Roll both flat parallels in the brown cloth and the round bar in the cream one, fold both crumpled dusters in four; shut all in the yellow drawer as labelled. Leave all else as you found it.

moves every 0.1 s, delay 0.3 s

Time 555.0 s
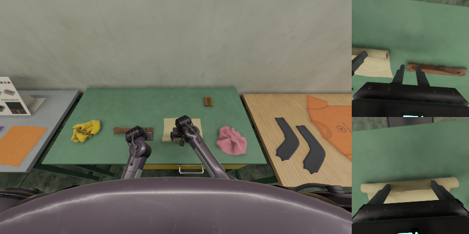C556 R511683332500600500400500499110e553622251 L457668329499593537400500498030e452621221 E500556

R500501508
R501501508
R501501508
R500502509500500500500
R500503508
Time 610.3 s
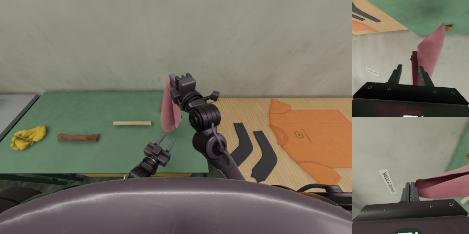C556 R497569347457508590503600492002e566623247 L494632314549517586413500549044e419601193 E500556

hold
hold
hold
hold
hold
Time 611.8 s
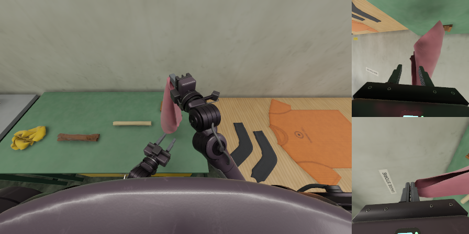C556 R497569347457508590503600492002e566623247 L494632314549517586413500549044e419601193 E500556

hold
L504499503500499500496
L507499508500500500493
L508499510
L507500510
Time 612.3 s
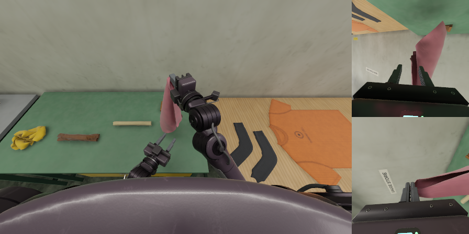C556 R497569347457508590503600492002e566623247 L496632315548517586413500549044e420602194 E500556

L507500509
L507499509500500501493
L507499509
L508499509500500500496
L508500510
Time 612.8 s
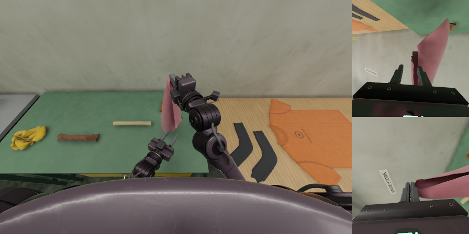C556 R497569347457508590503600492002e566623247 L499632320548517586413500549030e424607198 E500556

L507500510
L506501510
L506501510
L506502510
L506502509
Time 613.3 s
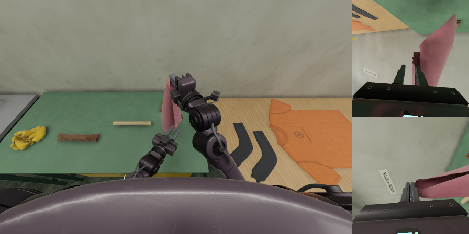C556 R497569347457508590503600492002e566623247 L503633327548517586413500549026e428612203 E500556

L506502509
L506502509
L504501505
hold
L500499499
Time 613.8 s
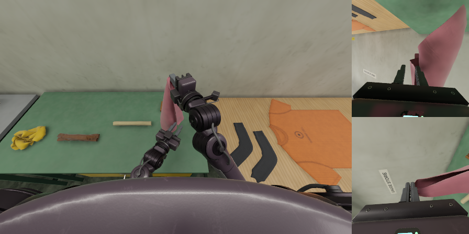C556 R497569347457508590503600492002e566623247 L506634333548517586413500549026e432615209 E500556

hold
hold
hold
hold
R500499499
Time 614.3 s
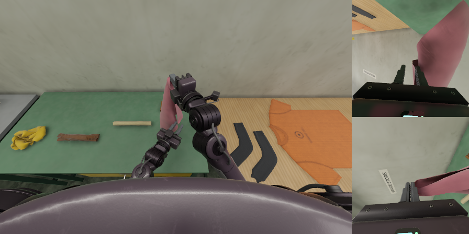C556 R497569347457508590503600492002e566623247 L506634333548517586413500549026e432616209 E500556

hold
hold
hold
hold
hold
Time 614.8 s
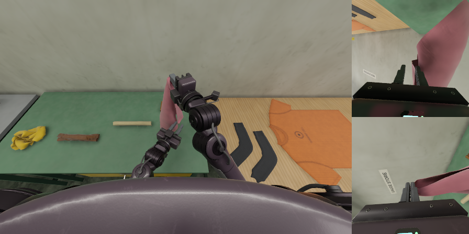C556 R497569347457508590503600492002e566623247 L506634333548517586413500549026e432616209 E500556

hold
hold
hold
hold
hold
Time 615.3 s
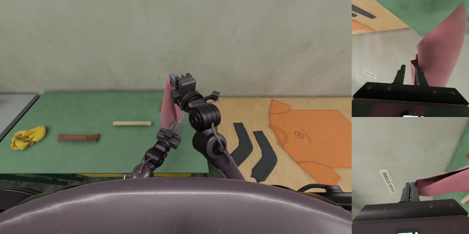C556 R497569347457508590503600492002e566623247 L506634333548517586413500549026e432616209 E500556

hold
hold
hold
hold
hold
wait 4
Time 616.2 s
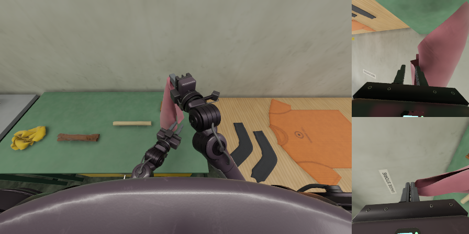C556 R497569347457508590503600492002e566623247 L506634333548517586413500549026e432616209 E500556

hold
hold
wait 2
L501501501500497500500
L502502503500493500500
L503502503500492500500
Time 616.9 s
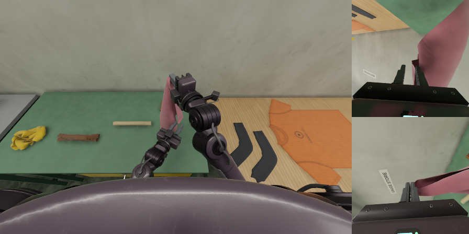C556 R497569347457508590503600492002e566623247 L506634333548517586413500549026e432616209 E500556

L503501504500493500500
L502501504500493500500
L501502504500492500500
L501501504500492500500
L502501503500493500500
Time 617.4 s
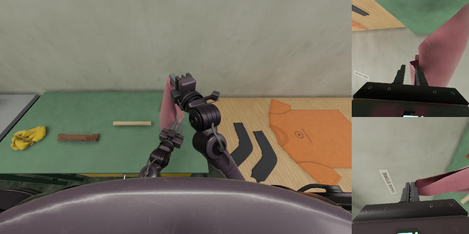C556 R497569347457508590503600492002e566623247 L507635335538517591408500538026e441616208 E500556

hold
L500500500
hold
hold
hold
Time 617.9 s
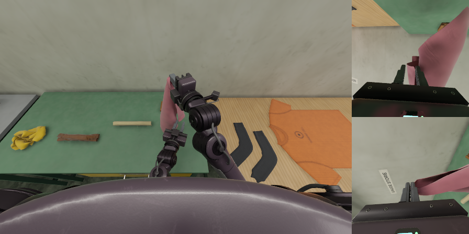C556 R497569347457508590503600492002e566623247 L508636337528517595404500528026e448616208 E500556

hold
hold
hold
L499499498
hold
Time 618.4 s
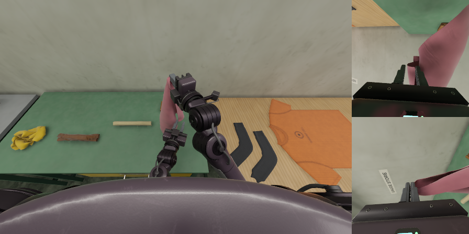C556 R497569347457508590503600492002e566623247 L508636338528518594404500528026e448616208 E500556

hold
L500499499
hold
hold
hold
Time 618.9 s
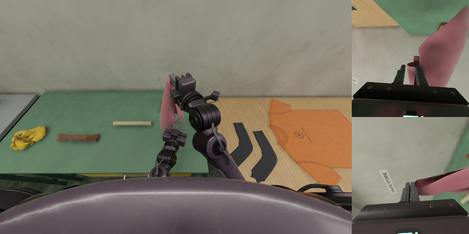C556 R497569347457508590503600492002e566623247 L508636337528517594404500528026e448616208 E500556

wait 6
L500499499500500500510
hold
hold
hold
L500500499501500500509
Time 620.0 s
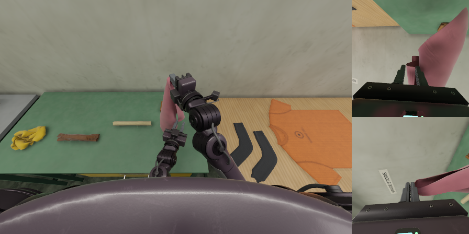C556 R497569347457508590503600492002e566623247 L508636337528518594404500528026e448616208 E500556

hold
hold
hold
hold
hold
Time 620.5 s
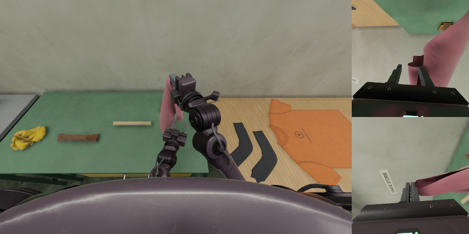C556 R497569347457508590503600492002e566623247 L508636337528517595404500528045e448616208 E500556

hold
hold
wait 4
L496498492500502500497
L493498486500505500495
L492498484500506500500
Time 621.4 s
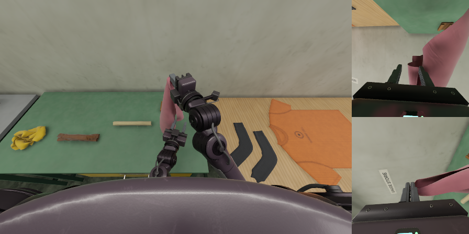C556 R497569347457508590503600492002e566623247 L508636337528517595404500528045e448616208 E500556

L492498485500505500500
L492498485500505500500
L493498484500506500495
L493498484500506500500
L493498486500505500500
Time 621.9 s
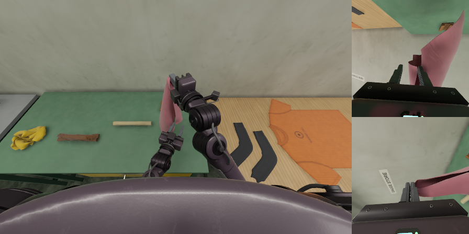C556 R497569347457508590503600492002e566623247 L504635331536517592407500536040e437614203 E500556

L496499491
L499499496501501500500
L501499499
hold
hold
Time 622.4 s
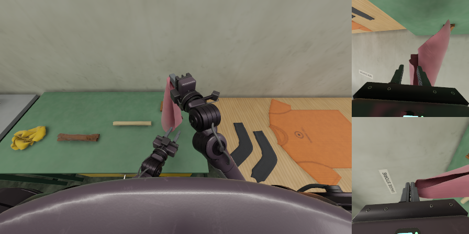C556 R497569347457508590503600492002e566623247 L501635324543518589410500544035e430610201 E500556

hold
hold
hold
hold
hold
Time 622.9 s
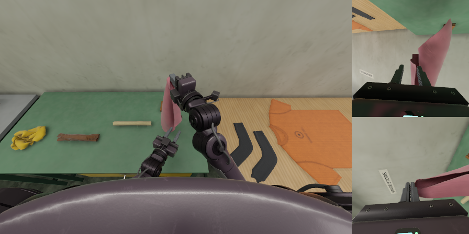C556 R497569347457508590503600492002e566623247 L501635324543517588410500544035e429610201 E500556

hold
hold
hold
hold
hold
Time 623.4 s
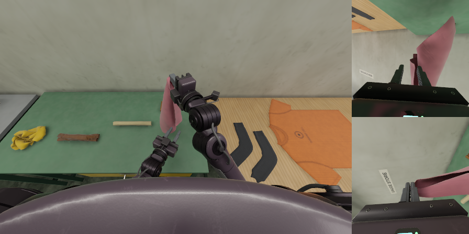C556 R497569347457508590503600492002e566623247 L501635324543517588410500544035e429610201 E500556

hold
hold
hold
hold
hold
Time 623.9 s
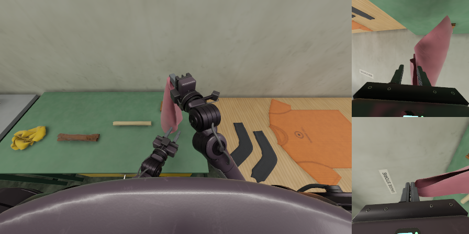C556 R497569347457508590503600492002e566623247 L501635324543517588410500544035e429610201 E500556

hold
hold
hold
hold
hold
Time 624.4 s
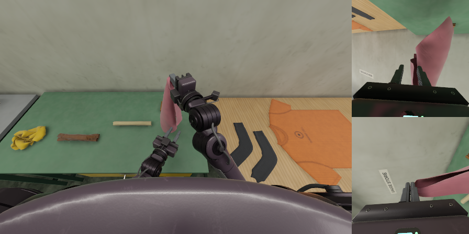C556 R497569347457508590503600492002e566623247 L501635324543517588410500544035e429610201 E500556

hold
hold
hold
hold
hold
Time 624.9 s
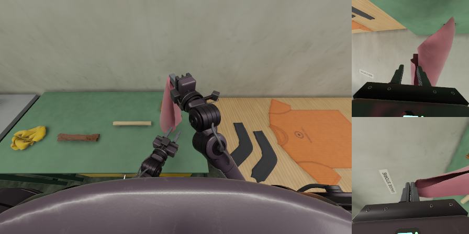C556 R497569347457508590503600492002e566623247 L501635324543517588410500544035e429610201 E500556

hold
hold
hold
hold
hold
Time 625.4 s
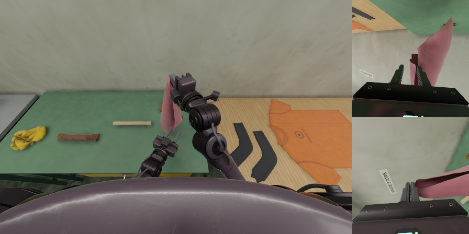C556 R497569347457508590503600492002e566623247 L501635324543517588410500544035e429610201 E500556

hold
L498499501500505500500
L496499502500510500500
L495499503500512500500
L495499503500512500497
L496499503500512500500
L497499502500512500500
L498499502500512500500
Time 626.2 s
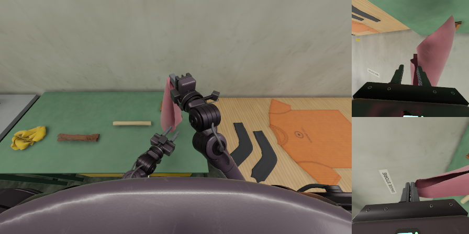C556 R497569347457508590503600492002e566623247 L500634326557517580419500558035e419611207 E500556

L497499502500511500500
L498499501500507500500
hold
hold
hold
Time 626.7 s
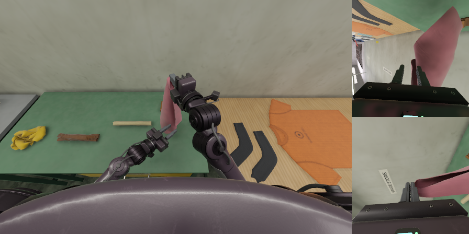C556 R497569347457508590503600492002e566623247 L498634327572517567432500573032e409609217 E500556

hold
hold
hold
hold
hold
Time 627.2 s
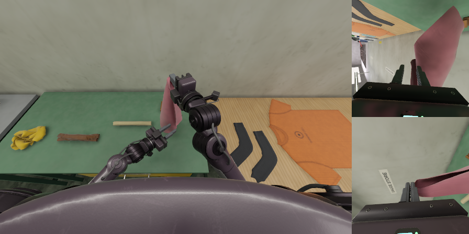C556 R497569347457508590503600492002e566623247 L498634328572517567432500573032e409609217 E500556

hold
hold
hold
hold
hold
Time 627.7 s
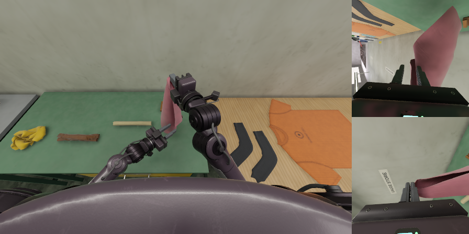C556 R497569347457508590503600492002e566623247 L498634328572517567432500573032e409609217 E500556

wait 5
L504500502500500500497
L508501505
L510502506
L510502506500500500496
L510501506
L508501506
L505500503
